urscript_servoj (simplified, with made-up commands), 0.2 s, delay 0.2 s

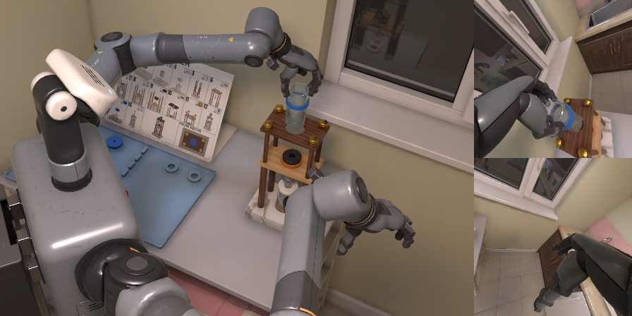R joints 79 94 -65 133 75 -69 64, 542 -223 1335, 0 0 -100, 100 0 0, 96, tips 17 -13 122, 29 106 123, 6 107 125, -18 107 121. L joints 49 67 -35 103 64 -71 31, 659 278 1272, 0 0 -100, -99 17 0, 44, tips 17 -16 124, 26 -76 125, 6 -77 125, -14 -42 57. Torso joints 866. Base. Camera -14 -780 2315, 30 62 -72, 91 -40 3
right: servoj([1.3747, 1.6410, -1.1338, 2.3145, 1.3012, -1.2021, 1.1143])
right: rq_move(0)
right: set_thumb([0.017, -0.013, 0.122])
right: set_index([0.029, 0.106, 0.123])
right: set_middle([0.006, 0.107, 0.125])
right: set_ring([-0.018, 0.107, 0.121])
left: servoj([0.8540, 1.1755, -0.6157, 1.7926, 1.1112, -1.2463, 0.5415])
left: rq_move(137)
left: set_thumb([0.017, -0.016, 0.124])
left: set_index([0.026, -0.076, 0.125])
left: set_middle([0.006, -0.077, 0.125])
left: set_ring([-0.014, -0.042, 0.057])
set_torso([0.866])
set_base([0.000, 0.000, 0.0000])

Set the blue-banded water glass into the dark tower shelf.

right: servoj([1.3747, 1.6418, -1.1337, 2.3152, 1.3014, -1.2019, 1.1144])
left: servoj([0.8547, 1.1626, -0.6238, 1.7686, 1.1076, -1.2423, 0.5382])
left: rq_move(177)
left: set_thumb([0.019, -0.035, 0.121])
left: set_index([0.025, -0.066, 0.123])
left: set_middle([0.006, -0.067, 0.123])
left: set_ring([-0.013, -0.042, 0.057])
set_base([0.000, 0.000, 0.0003])
